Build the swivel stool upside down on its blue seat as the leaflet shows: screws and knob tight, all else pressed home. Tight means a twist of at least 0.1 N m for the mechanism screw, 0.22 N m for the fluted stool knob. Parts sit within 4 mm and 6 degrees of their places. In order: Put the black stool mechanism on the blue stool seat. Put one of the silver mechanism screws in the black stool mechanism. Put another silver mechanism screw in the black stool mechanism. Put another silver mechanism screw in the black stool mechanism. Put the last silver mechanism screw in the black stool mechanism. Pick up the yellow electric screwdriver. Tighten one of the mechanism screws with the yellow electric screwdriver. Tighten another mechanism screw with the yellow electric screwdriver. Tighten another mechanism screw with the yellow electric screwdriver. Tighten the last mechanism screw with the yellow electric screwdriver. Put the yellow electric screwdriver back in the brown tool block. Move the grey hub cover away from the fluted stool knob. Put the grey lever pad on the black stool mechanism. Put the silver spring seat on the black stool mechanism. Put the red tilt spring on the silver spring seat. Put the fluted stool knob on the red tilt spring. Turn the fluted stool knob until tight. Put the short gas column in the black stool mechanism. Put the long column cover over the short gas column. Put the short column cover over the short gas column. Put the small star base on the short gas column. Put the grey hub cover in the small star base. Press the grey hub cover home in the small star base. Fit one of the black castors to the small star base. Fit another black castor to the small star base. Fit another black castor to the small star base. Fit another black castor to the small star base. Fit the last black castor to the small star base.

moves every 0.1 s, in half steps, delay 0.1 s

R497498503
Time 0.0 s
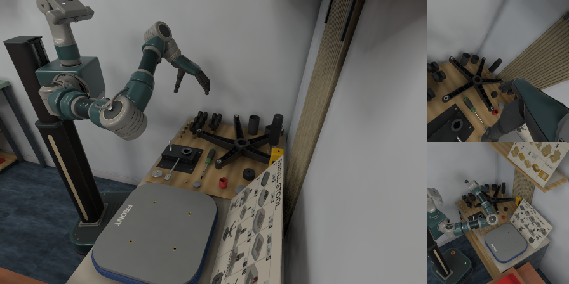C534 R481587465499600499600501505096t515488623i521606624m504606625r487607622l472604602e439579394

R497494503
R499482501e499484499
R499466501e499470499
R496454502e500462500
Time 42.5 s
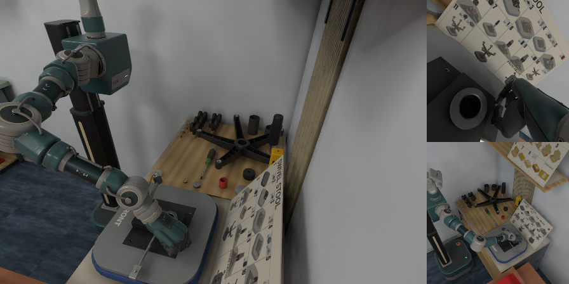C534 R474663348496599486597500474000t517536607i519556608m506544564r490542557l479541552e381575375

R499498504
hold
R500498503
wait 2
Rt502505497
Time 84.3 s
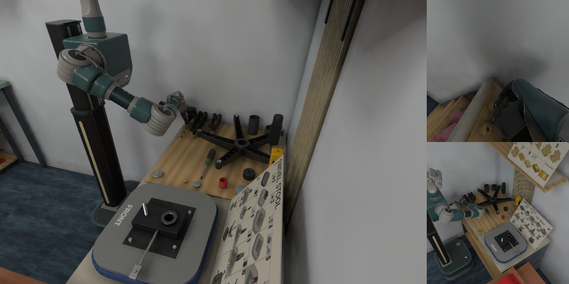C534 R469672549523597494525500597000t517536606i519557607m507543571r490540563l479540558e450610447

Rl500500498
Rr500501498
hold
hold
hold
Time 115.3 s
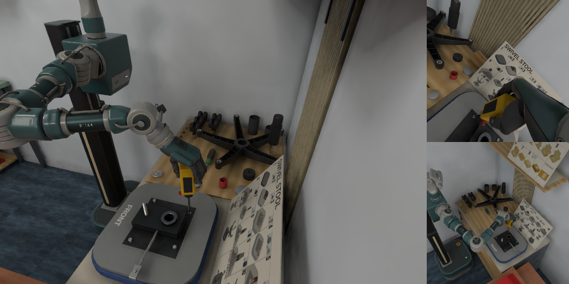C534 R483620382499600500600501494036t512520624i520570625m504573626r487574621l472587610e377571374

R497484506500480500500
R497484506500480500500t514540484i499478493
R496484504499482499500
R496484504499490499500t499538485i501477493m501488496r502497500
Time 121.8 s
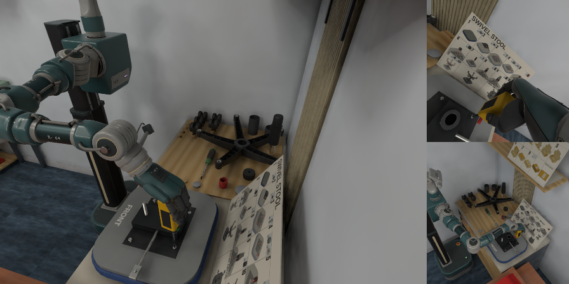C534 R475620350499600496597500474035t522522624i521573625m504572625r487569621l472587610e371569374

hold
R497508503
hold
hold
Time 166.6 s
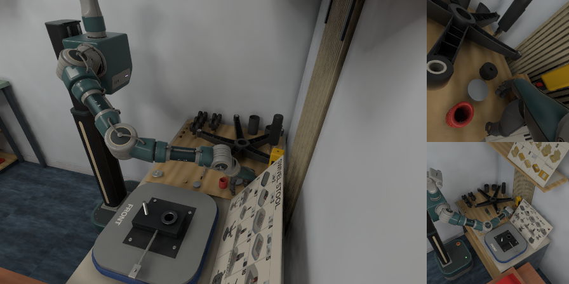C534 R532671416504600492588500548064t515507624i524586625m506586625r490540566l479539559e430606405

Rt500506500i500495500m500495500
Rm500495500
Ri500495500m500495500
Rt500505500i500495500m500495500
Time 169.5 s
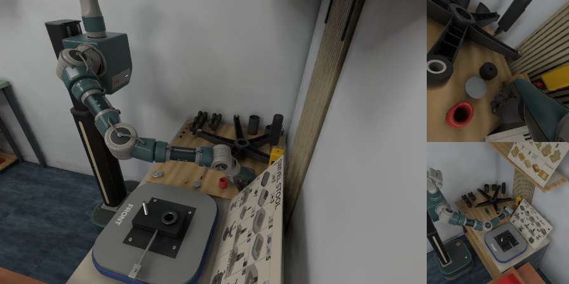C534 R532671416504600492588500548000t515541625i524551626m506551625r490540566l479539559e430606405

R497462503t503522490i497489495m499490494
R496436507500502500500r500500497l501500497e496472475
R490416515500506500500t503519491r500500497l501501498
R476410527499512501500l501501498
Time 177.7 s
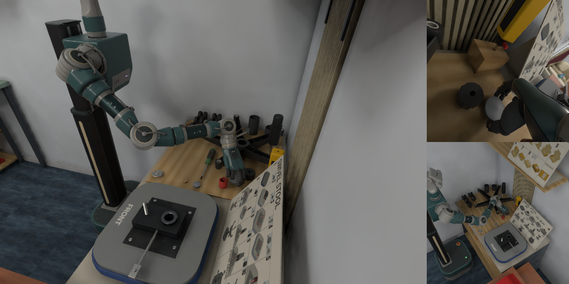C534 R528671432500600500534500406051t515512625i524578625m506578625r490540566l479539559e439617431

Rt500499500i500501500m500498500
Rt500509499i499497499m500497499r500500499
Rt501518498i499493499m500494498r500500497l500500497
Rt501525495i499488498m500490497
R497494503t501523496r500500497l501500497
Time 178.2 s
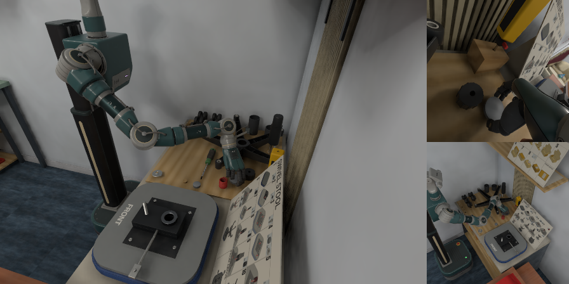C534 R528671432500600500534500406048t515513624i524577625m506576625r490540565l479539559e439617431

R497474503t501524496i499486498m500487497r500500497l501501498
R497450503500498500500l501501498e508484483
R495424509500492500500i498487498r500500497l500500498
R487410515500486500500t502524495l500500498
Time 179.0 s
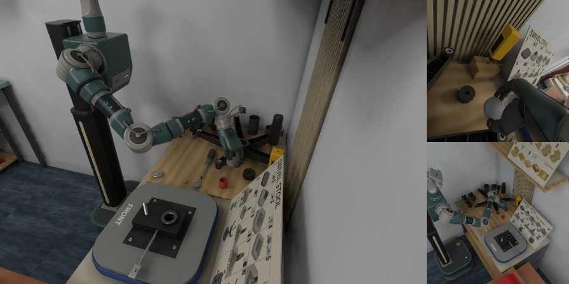C534 R523648437500600499550499413047t515514624i524576625m506576625r490540558l478540553e437614421

R425494572500460500500e463518472
R422502575500460503500r500501499l500501499e463518478
R422510575500460503500
R425518572501460501500
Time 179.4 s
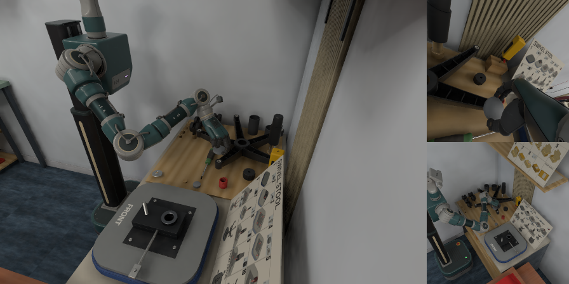C534 R508645452501600499573499432047t515514624i524576625m506575625r490541557l478541551e429618415

R426526571501460501500r500502499
R427534569500460500500
R430542569500460500500e465518491
R433548566500462500500e468514490
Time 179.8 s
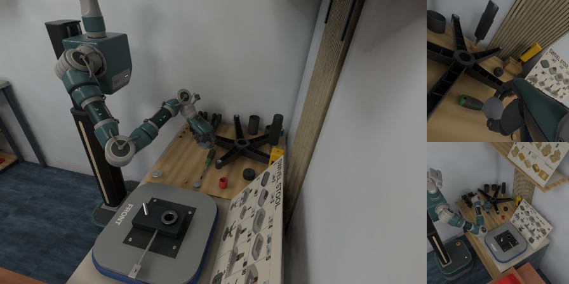C534 R494648464501600500588499453046t515514624i524576625m506575625r490543556l478542551e421623413

R442554556500466503500
R452558545501472501500
R470558527500484500500
R485554514500494500500
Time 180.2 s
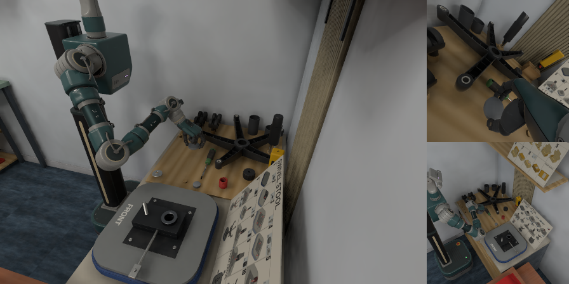C534 R480661478500600500598500480046t515514624i524576625m506575625r490543556l478542550e414626412

R496542507
R500528503
R499514501
hold
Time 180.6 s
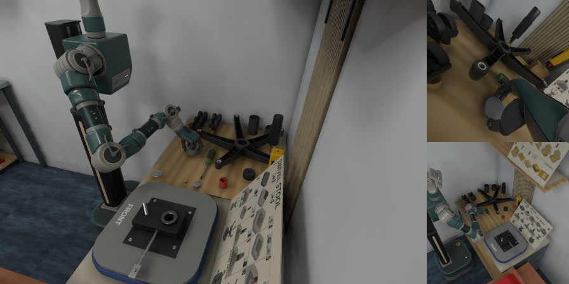C534 R478670480500600500598500482046t515514624i524576625m506575625r490543556l478542550e410629413

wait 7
Rt501512498i499494499m500494498
Rt500499500i500499500m500499500
Ri500501500m500501500
Rt500499500i500502500m500502500
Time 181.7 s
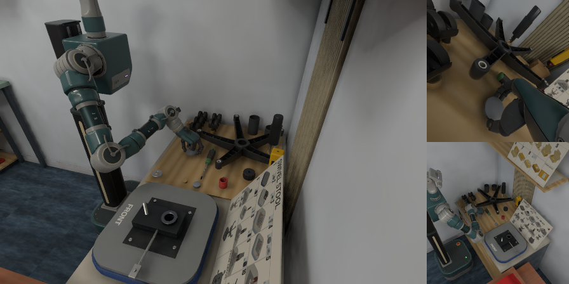C534 R478670480500600500598500482049t515512624i524577625m506576625r490543556l478542550e410629413

Rt500499500i500503500m500503500
R499500501500498500500t500498500i500503500m500503500
Rt500493500i500508500m500509500r500498504l500498503
Rt500494500i500508500m500509500l500499503
Rt500496500r500498507l501498505
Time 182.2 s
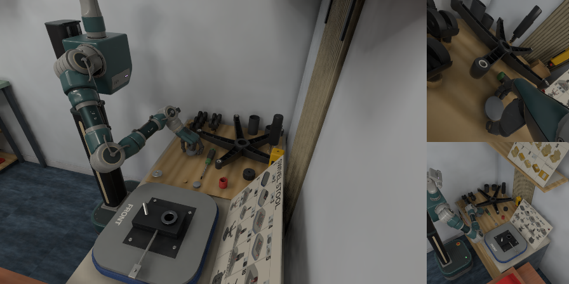C534 R478671480500600500599500483061t515507624i524584625m506583625r490542558l478541552e410629413

Rt500499500l501499503
hold
Rr500500502l500500502
R500486503t500501500r500500502
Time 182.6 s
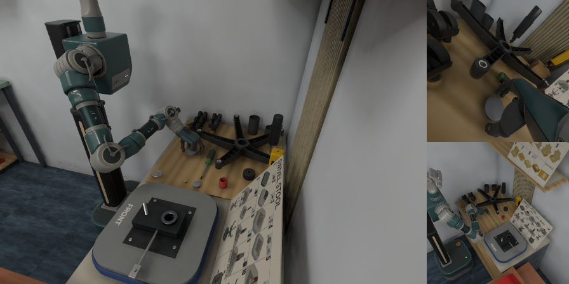C534 R478671480500600500599500483067t515505624i524587625m506588625r490541563l479540556e410629413

R499464501l500500502
R502442489500502500500r500500502l500500502e515480486
R505432467500506500500e513470474
R509440441499508499500e499466459
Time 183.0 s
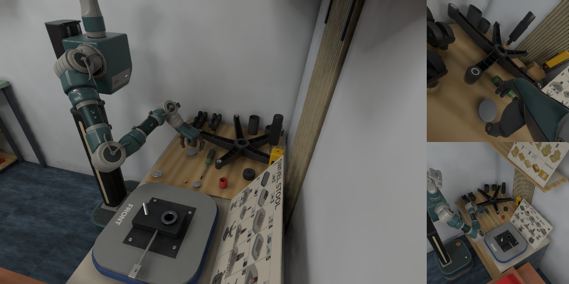C534 R478664479500600500598500483067t515506624i524587625m506588625r490541565l478539558e412627411

R512462417499512499500l501500501e479466449
R514480403499514499500e466466442
R514488400499514499500e460464446
R514488400499514499500e460462448
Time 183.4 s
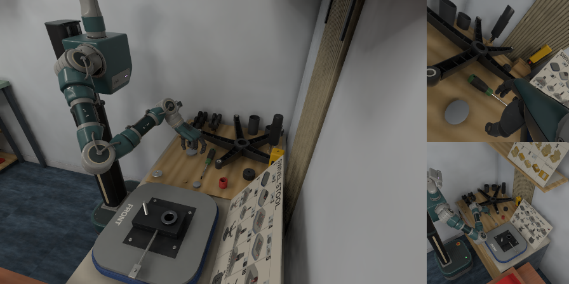C534 R481655462501600499597499475066t515506624i524587625m506588625r490541566l479539559e408620401

R516488399500514497500
R516490399500514497500
R514490400499514499500
R512502414499512499500
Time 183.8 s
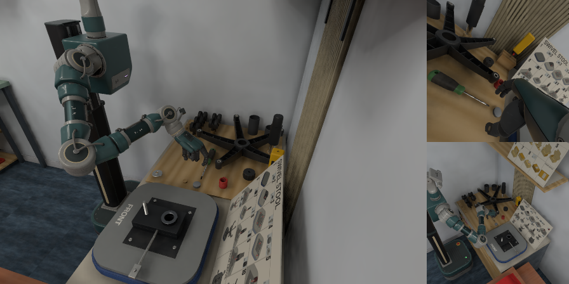C534 R485653437502600499593497464066t515506624i524587625m506588625r490541566l479539560e400612392

R510524434499510499500
R506540460
R502546483
R499536499e493506502
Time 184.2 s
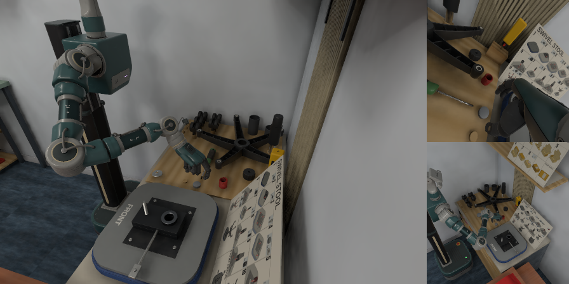C534 R487657425502600498591497458066t515506624i524587625m506588625r490541566l479539560e394609388

R499516504e499500499
hold
hold
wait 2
R500510503501502499500t500505500i500495500m500495500
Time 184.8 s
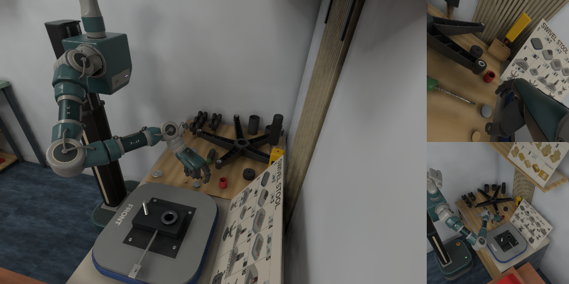C534 R487662425503600498591497458066t515506624i524587625m506588625r490541566l479539560e394610388

R499522504
R497532506t500505500i500495500m500495500
R497534503t500505500i500495500m500495500
R499532501i500495500m500495500
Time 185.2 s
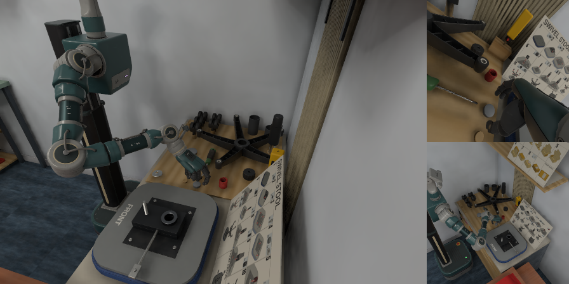C534 R487666425503600499591497458057t515510624i524583625m506583625r490541566l479539560e393611390

R500526503t500504500
R497516503t500505500i499497500m500497500r500500499
Rt500501500i499500500m500499500r499500500
R499498501
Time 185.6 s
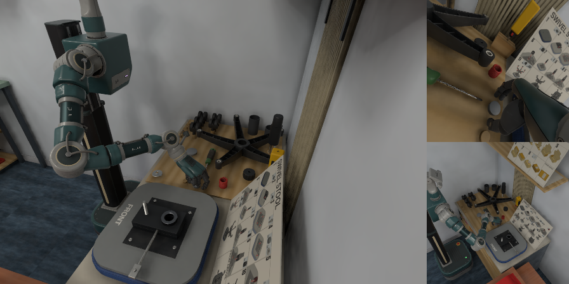C534 R487672425503600499591497458048t515515624i524578625m506578625r490541566l479539560e393614391

Rt500499500i500501500
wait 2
Rt500505500i500495500m500495500
hold
Rt500505500i500495500m500495500
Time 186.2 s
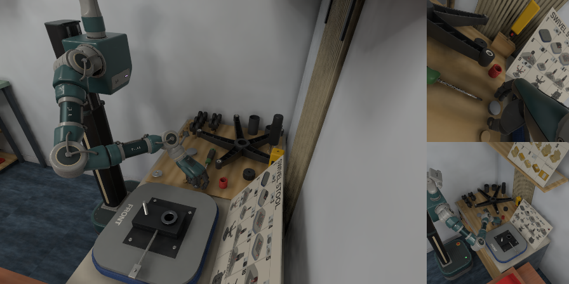C534 R486672425503600499591497458042t515518624i523575625m506575625r490540566l479539560e393614391

Rt500504500i500495500m500495500
Rt500504500i500495500m500495500
Rt500504500i500495500m500495500
Rt499504500i500495500m500495500
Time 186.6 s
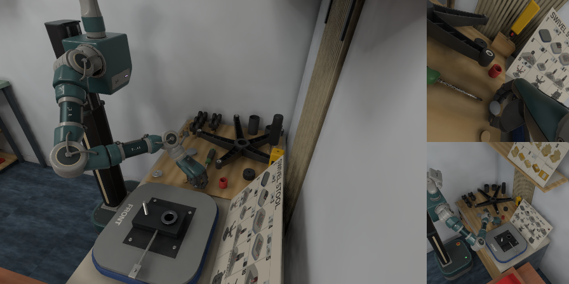C534 R486672425503600499591497458032t516522624i523570625m506569625r490540566l479539560e393614391

Rt499504500i500495500m500495500
Rt500501500i500499500m500499500
Rt501506499i500499499m500498499r500500499l500500499
Rt501511498i500497499m500496498r500500497l500500497
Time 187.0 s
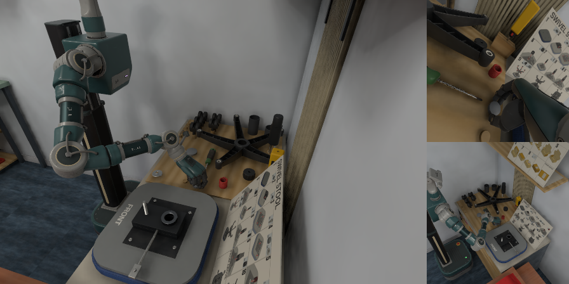C534 R486672425503600499591497458028t515523625i523566626m506566626r490540566l479539560e393614391

hold
Rt501510498i499494499m500494498r500500497l501500497
Rr500500497l501501498
Rl501501498
Rr500500497l500500498
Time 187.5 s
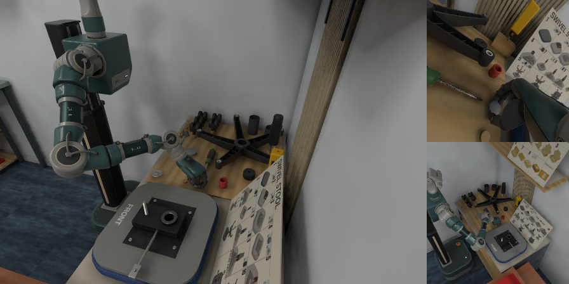C534 R486672425503600499591497458025t515525625i524566625m506566625r490540562l479540556e393614391

R499486501
R499462501r500501497l500500498
R495436488
R488422468r500501498l500501498
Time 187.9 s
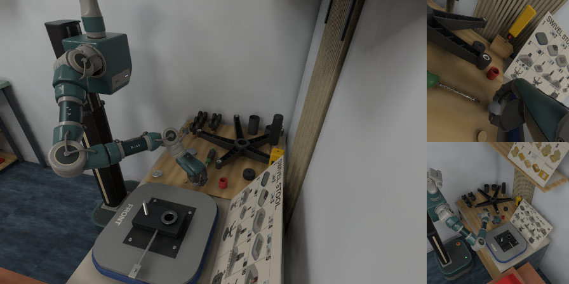C534 R486667425503600499590496458025t515525625i523566625m506565625r490541559l478540553e393613390

R478426443e469438459
R470442422r500501498e451426456
R465454407
R464460406
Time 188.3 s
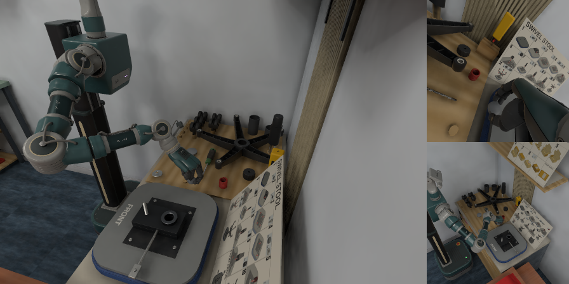C534 R482653411503600499590496458025t515525625i523566625m506565625r490542557l478541552e386601382

R465464404
R463468403
R463472400
R463474400
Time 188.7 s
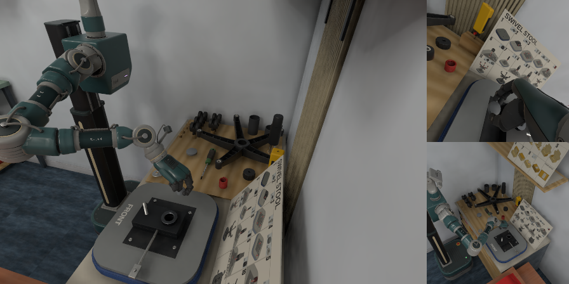C534 R474646390503600499591497458025t515525625i523566625m506565625r490542556l478541552e373585377

R463478400
R463484400
R462488399
R462490399
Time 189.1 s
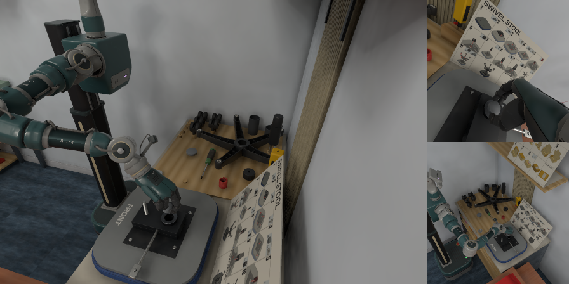C534 R466642368503600499591497458025t515525625i523566625m506565625r490542556l478541552e364571376

R462490399
R462490399
R460490400
R463488403
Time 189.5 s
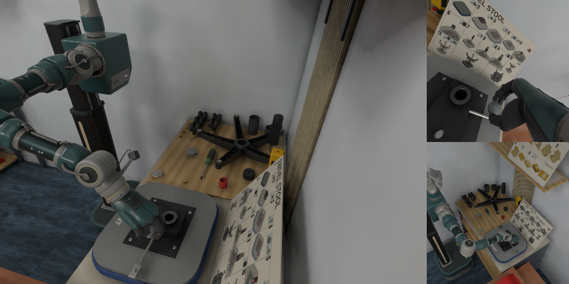C534 R458640346503600499591497458025t515525625i523566625m506565625r490542556l478541552e360564376

R468498418
R478522443
R486542471
R495544490
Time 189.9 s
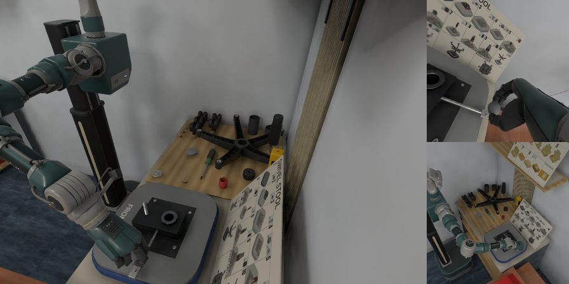C534 R453642331503600499590497458025t515525625i523566625m506565625r490542556l478541552e360565376

R497530500497502500500
hold
R499500504
hold
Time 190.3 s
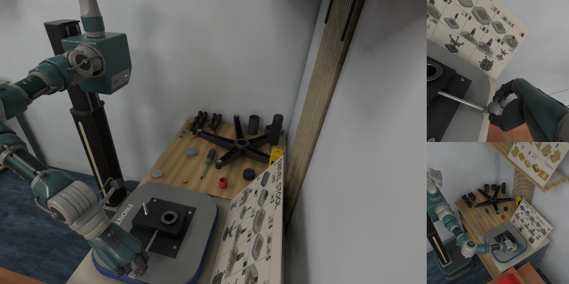C534 R452648329503600498590497457025t515525625i523566625m506565625r490542556l478541552e362568376

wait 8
R499498504
hold
hold
hold
R496500504t502511498r500501499l500501499
R495504506
R495508506
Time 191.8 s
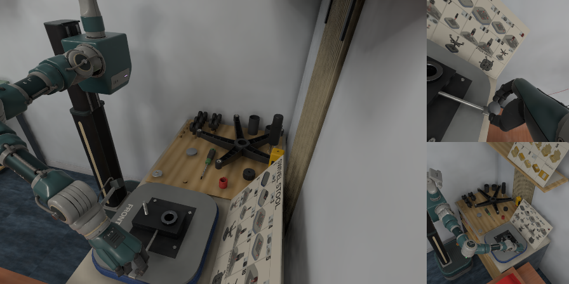C534 R452649329503600498590497457025t516525625i523566625m506565625r490542556l478541551e362568376

R496508504
R499506504
R499504504
R499504504
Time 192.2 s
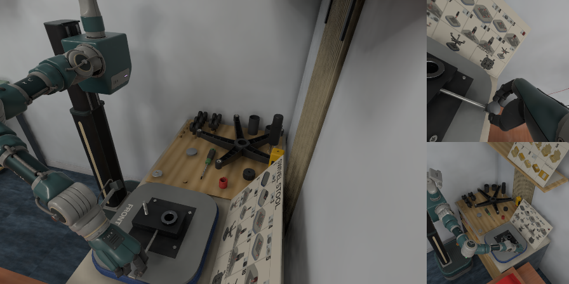C534 R451651329503600498590497457025t517525625i524566626m506565625r490543555l478542551e362568376

R499504504t500511498m500496499
R500504503
R500504503
R500504503
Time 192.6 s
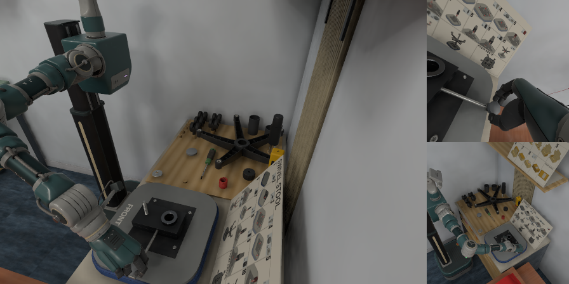C534 R451652330503600498590497457025t516525625i524566626m507566626r490543555l478542551e362569376

R499506504
R499506504
R499504504
R499506504
